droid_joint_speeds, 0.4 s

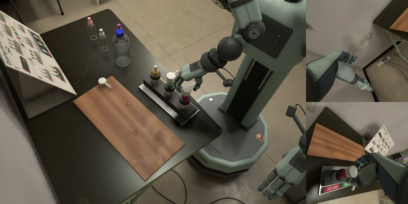R joints 144 -7 58 123 70 -17 67, 402 -76 155, 1 -2 -100, 73 -68 2, 41, tips 12 12 105, 20 66 106, 5 66 105, -8 34 55. L joints 151 55 43 119 60 1 -31, 486 282 215, 0 0 -100, -100 0 0, 81, tips 13 10 103, 18 -89 104, 3 -89 105, -11 -90 102. Torso joints 630. Base. Camera 845 209 827, -39 -40 -83, -73 69 1

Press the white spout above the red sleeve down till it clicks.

[-0.03, -0.04, -0.01, 0.01, 0.00, 0.04, 0.05, 0.50, 0.000, 0.000, 0.000, 0.000, 0.000, 0.000, 0.000, 0.000, 0.000, 0.000, 0.000, 0.000, 0.00, 0.00, 0.00, 0.00, 0.00, 0.00, 0.00, 0.00, 0.000, 0.000, 0.000, 0.000, 0.000, 0.000, 0.000, 0.000, 0.000, 0.000, 0.000, 0.000, 0.000, 0.000, 0.000, 0.000]
